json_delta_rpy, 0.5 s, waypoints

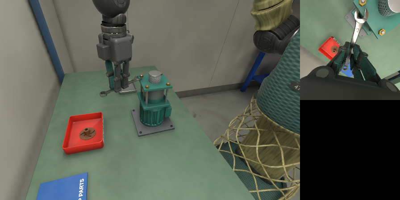R 776 -253 984, 1 0 -100, -38 93 0, 13. Camera 869 151 1234, -37 -70 -61, -90 43 5

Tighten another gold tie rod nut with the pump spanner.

{"arm": {"position": {"x": -11.0, "y": -3.9, "z": -2.2}, "rotation": {"roll": 0.0, "pitch": 0.1, "yaw": 1.4}, "grip": 0.00}}
